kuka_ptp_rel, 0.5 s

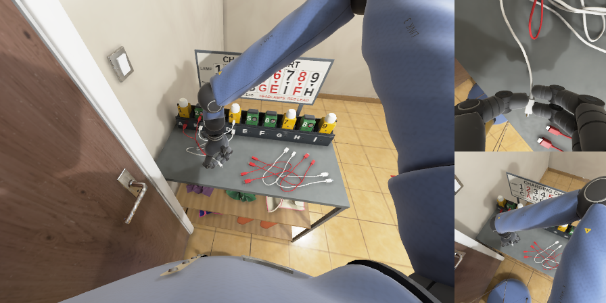R joints 109 7 -126 117 -53 3 -121, 584 59 51, 0 -1 -100, 71 -70 1, 4, tips 0 -14 158, 15 11 159, -15 14 160. Torso joints 704. Base. Camera 132 0 713, 62 2 -79, 3 -100 0

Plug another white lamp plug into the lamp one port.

PTP_REL {A1 -3.28, A2 -1.72, A3 6.53, A4 -7.46, A5 -6.75, A6 2.75, A7 43.90}
GRIP(0.0)
SET_thumb({thumb_x 0.0, thumb_y 1.3, thumb_z -1.2})
SET_index({index_x 0.0, index_y -1.2, index_z -0.9})
SET_middle({middle_x 0.0, middle_y -1.3, middle_z -1.1})
SET_torso({t1 -0.9})
